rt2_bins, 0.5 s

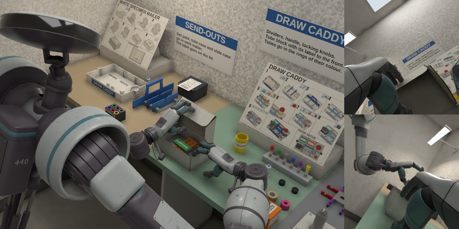R 621 -153 908, 3 70 -72, 2 72 70, 71, tips 22 13 153, 30 104 155, 6 104 155. L 684 2 1015, 94 -2 -35, -35 1 -94, 72, tips 22 -12 153, 31 -103 154, 6 -107 155. Base. Camera -387 -864 1963, 62 55 -56, 70 -72 7

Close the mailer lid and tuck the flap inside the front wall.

0 128 128 128 128 128 128 137 128 128 128 128 127 128 128 127 127 133 128 120 130 169 128 113 128 128 128 128 127 129 128 129 128 128 128 128
